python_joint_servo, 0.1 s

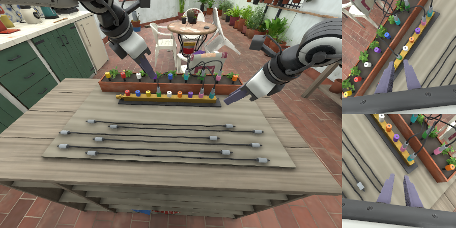R joints 124 58 -118 116 -91 58 13, 522 -220 133, 47 20 -86, 66 -73 19, 25. L joints 127 28 -117 91 -73 56 6, 590 80 202, 44 -25 -86, -74 -64 -20, 25. Torso joints 323. Base. Head 0 46. Camera 151 0 434, 70 0 -72, 0 -100 0
right.servo_j([2.172, 1.019, -2.068, 2.019, -1.582, 1.010, 0.221])
right.gripper.move(0.025)
left.servo_j([2.211, 0.493, -2.037, 1.584, -1.266, 0.976, 0.108])
left.gripper.move(0.025)
torso.move(0.323)
base.move(0.000, 0.000, 0.000)
head.move(-0.001, 0.800)

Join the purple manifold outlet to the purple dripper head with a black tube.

right.servo_j([2.200, 0.961, -2.058, 2.009, -1.503, 1.140, 0.134])
left.servo_j([2.236, 0.534, -2.032, 1.586, -1.211, 1.139, -0.052])
head.move(0.002, 0.800)
